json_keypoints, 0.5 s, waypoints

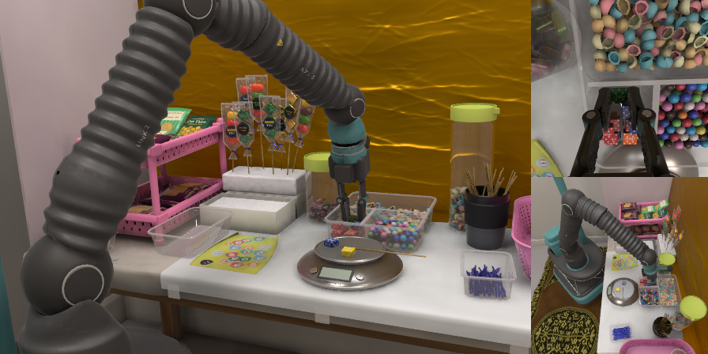R 621 204 43, 15 15 -98, 71 -71 0, 20. Camera 61 -821 418, 33 91 -24, 93 -35 -5
{"arm": {"points": [602.6, 186.9, 160.5, 606.6, 218.4, 43.1, 634.6, 190.5, 43.2]}}

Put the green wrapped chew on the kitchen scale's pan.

{"arm": {"points": [573.5, 118.7, 203.0, 579.9, 149.9, 85.9, 606.4, 124.1, 86.3]}}
